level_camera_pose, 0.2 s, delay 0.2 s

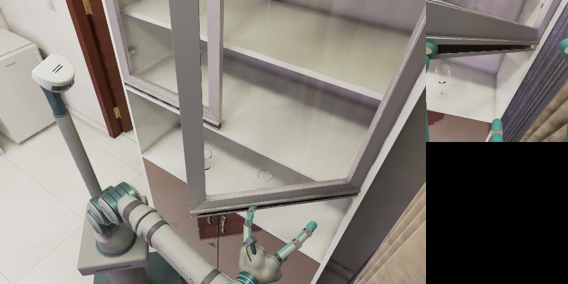R 195 811 469, 59 5 81, 79 20 -58, 184, tips 0 -103 180, 91 53 179, -91 53 179. Camera 1269, 0 70 72, 100 1 0
R549703367559505581579520442184t500500500i500500500m500500500

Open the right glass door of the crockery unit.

R551699358557501582582506443184t500493497
